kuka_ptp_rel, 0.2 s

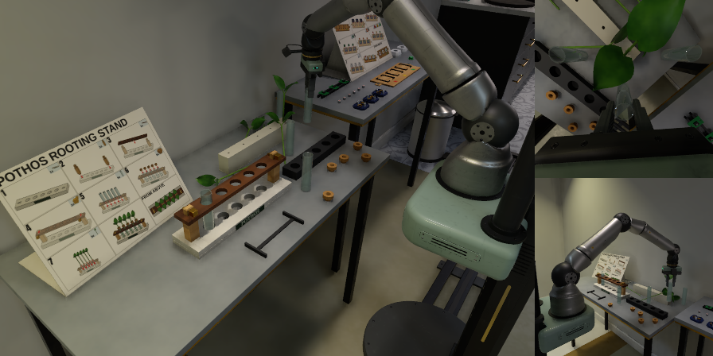R joints 3 46 -24 77 20 60 103, 634 -183 956, 1 0 -100, 73 -68 1, 29. Torso joints 538. Camera -62 992 1523, 49 -66 -57, -80 -60 0

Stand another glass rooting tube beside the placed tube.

PTP_REL {A1 -3.89, A2 -5.81, A3 -0.03, A4 9.19, A5 -1.54, A6 -3.20, A7 -1.22}
GRIP(0.1)
